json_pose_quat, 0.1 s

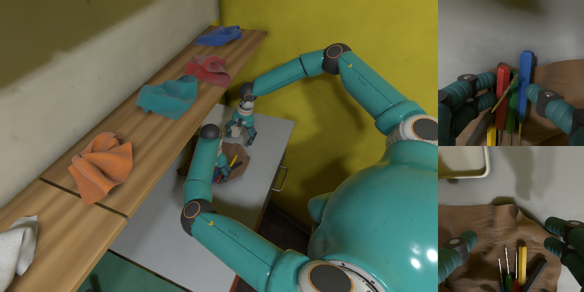R 595 -198 883, 13 10 -99, -95 -28 -15, 69, tips 0 -43 146, 12 42 147, -12 42 147. L 557 -14 846, 3 -6 -100, 96 29 1, 29, tips 0 23 146, 12 -23 147, -12 -22 147. Base. Camera 84 419 1659, 51 -49 -71, -74 -66 -7
{"right": {"position": [0.595, -0.198, 0.883], "rotation": [0.080, -0.801, 0.593, -0.021], "gripper": 0.069, "thumb": [0.000, -0.043, 0.146], "index": [0.012, 0.042, 0.147], "middle": [-0.012, 0.042, 0.147]}, "left": {"position": [0.557, -0.014, 0.846], "rotation": [0.029, 0.595, 0.803, -0.016], "gripper": 0.029, "thumb": [0.000, 0.023, 0.146], "index": [0.012, -0.023, 0.147], "middle": [-0.012, -0.022, 0.147]}, "base": [0.000, 0.000, 0.000]}

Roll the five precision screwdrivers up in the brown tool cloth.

{"right": {"position": [0.596, -0.198, 0.883]}, "left": {"position": [0.559, -0.022, 0.845], "gripper": 0.027, "index": [0.012, -0.021, 0.147]}}
